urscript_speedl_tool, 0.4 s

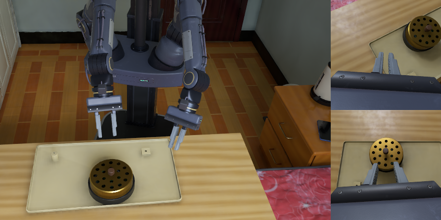R -131 860 868, 14 78 -61, -97 0 -24, 36. L 91 879 844, -26 80 -54, -90 0 43, 11. Base. Camera 1798, 5 65 76, 100 -7 0

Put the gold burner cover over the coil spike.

halt
